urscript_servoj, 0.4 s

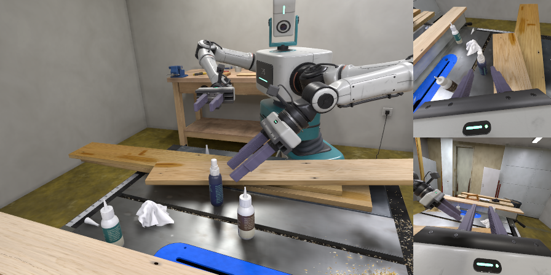R joints 109 2 -111 107 -21 -39 -49, 420 281 214, 38 93 0, 93 -38 0, 36. L joints 71 129 -75 133 -80 32 -2, 375 473 98, 76 -7 -64, -9 -100 0, 52. Torso joints 325. Camera 491 1056 424, -8 -93 -37, -99 12 -8
servoj([1.9055, 0.0331, -1.9416, 1.8730, -0.3658, -0.6736, -0.8471]) # right
rq_move(183) # right
servoj([1.2305, 2.2597, -1.3098, 2.3153, -1.3912, 0.5502, -0.0319]) # left
rq_move(152) # left
set_torso([0.325])

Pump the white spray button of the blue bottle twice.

servoj([1.9044, 0.0338, -1.9418, 1.8731, -0.3670, -0.6734, -0.8469]) # right
servoj([1.1801, 2.1884, -1.3135, 2.2902, -1.4907, 0.5039, 0.0596]) # left
rq_move(158) # left
